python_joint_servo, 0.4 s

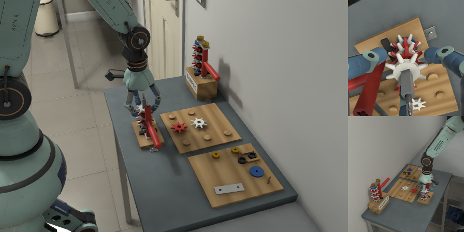R joints -11 10 131 -2 29 -25, 338 70 98, 3 1 -100, 79 62 4, 53, tips 0 -35 146, 29 17 147, -30 17 147. Torso joints 274. Base. Camera 172 -846 771, 23 76 -61, 96 -29 0
arm.servo_j([-0.194, 0.170, 2.288, -0.042, 0.511, -0.437])
arm.gripper.move(0.053)
arm.move_thumb(0.000, -0.035, 0.146)
arm.move_index(0.029, 0.017, 0.147)
arm.move_middle(-0.030, 0.017, 0.147)
torso.move(0.274)
base.move(0.000, 0.000, 0.000)

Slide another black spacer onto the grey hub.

arm.servo_j([-0.195, 0.120, 2.276, -0.038, 0.572, -0.439])
arm.gripper.move(0.051)
arm.move_thumb(0.000, -0.033, 0.146)
arm.move_index(0.029, 0.016, 0.146)
arm.move_middle(-0.028, 0.016, 0.147)
